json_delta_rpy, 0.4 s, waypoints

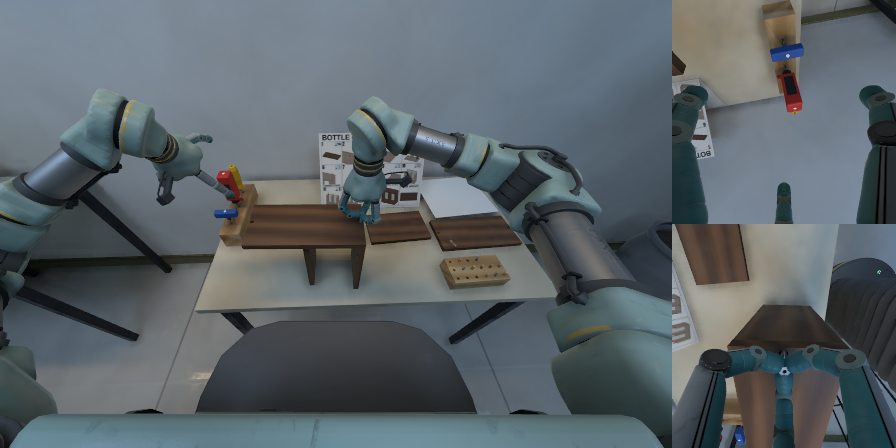R 496 -62 262, 1 0 -100, -88 47 -1, 2, tips 0 -8 131, 8 5 131, -8 4 130. L 575 342 341, 60 10 -80, -36 92 -15, 142, tips 0 89 143, 77 -44 143, -76 -44 143. Base. Head 0 49. Camera 105 3 685, 66 0 -76, 0 -100 0

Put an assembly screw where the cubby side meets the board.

{"right": {"position": {"x": 0.3, "y": -0.8, "z": -0.3}, "rotation": {"roll": -0.1, "pitch": 0.1, "yaw": 0.0}, "grip": 0.00, "thumb": {"thumb_x": 0.0, "thumb_y": 5.0, "thumb_z": -4.5}, "index": {"index_x": -7.5, "index_y": -4.5, "index_z": -6.0}, "middle": {"middle_x": 7.0, "middle_y": -4.0, "middle_z": -5.5}}, "left": {"position": {"x": -0.1, "y": -0.6, "z": 0.3}, "rotation": {"roll": 0.1, "pitch": 0.0, "yaw": 0.0}, "index": {"index_x": 0.0, "index_y": -0.2, "index_z": 0.1}}, "base": {"forward": 0.0, "left": -0.1, "turn_left": 0.0}}
